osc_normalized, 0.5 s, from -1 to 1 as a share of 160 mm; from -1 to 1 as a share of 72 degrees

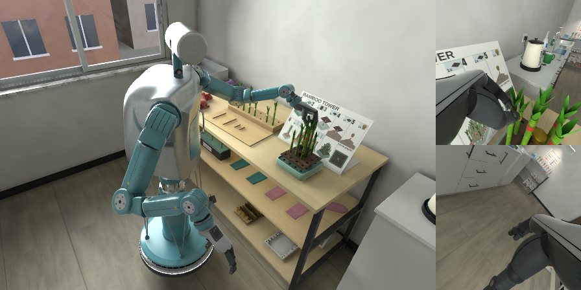R 324 -502 58, 0 -1 -100, 82 -58 0, 96, tips 15 -12 123, 21 106 124, 4 106 125. L 677 161 206, 13 -71 -70, -98 -18 0, 0, tips 15 -37 124, 16 -58 125, 7 -45 63. Base. Camera 372 -1024 879, -10 81 -57, 99 14 2

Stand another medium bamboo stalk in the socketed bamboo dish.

[0.000, 0.000, 0.000, 0.000, 0.000, 0.000, -1.00, 0.000, 0.000, 0.000, 0.000, 0.000, 0.000, 0.000, 0.000, 0.000, 0.001, 0.000, -0.075, 0.000, 0.000, 0.000, 1.00, 0.000, 0.000, 0.000, 0.000, 0.000, 0.000, 0.000, 0.000, 0.000, 0.000, 0.000, 0.000]
